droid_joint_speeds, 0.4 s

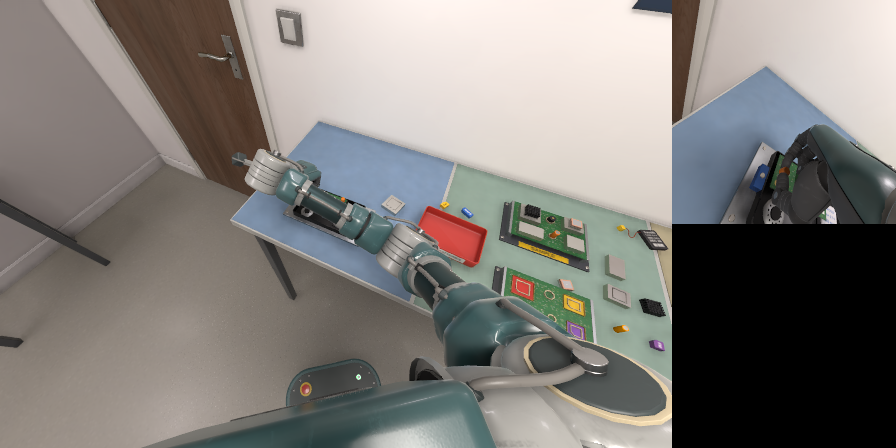R joints 45 8 -53 89 -3 -107 80, 596 -11 56, 7 -5 -100, 78 -62 9, 2, tips 18 34 106, 18 57 108, 6 46 63, -10 43 55, -22 42 50. Torso joints 730. Base. Head -11 57. Camera 123 -16 586, 54 -10 -84, -19 -98 0

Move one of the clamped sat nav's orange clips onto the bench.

[0.21, -0.37, -0.18, -0.83, 0.05, 0.40, 0.20, 1.00, 0.000, -0.003, 0.001, 0.000, 0.003, 0.001, 0.000, -0.002, 0.001, 0.000, 0.000, 0.000, -0.001, 0.000, 0.002, 0.001, 0.000, 0.000, 0.000, 0.00, 0.00]
